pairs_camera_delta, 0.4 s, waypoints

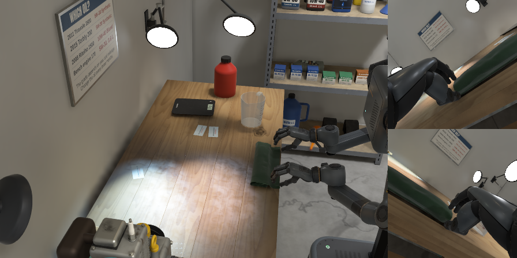R 390 73 1934, -65 56 52, -73 -65 -21, 32, tips 17 22 123, 26 71 124, 6 71 124, -15 70 121. L 341 205 1723, -65 56 51, 73 65 22, 32, tips 17 -22 124, 26 -71 125, 6 -71 125, -15 -69 121. Base. Camera 1126, -1 -85 -53

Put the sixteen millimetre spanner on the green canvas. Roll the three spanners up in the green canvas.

R: position x=-4 y=-3 z=-1 grip=-1 thumb thumb_x=+0 thumb_y=+1 thumb_z=+0 index index_x=+0 index_y=+0 index_z=+0 middle middle_x=+0 middle_y=+0 middle_z=+0 ring ring_x=+0 ring_y=+1 ring_z=+0 | L: position x=-4 y=-4 z=-2 grip=-2 thumb thumb_x=+0 thumb_y=-1 thumb_z=-1 index index_x=+0 index_y=+1 index_z=+0 middle middle_x=+0 middle_y=+1 middle_z=+0 ring ring_x=+0 ring_y=-1 ring_z=+0 | base forward=+0 left=+0 turn_left=+0.0
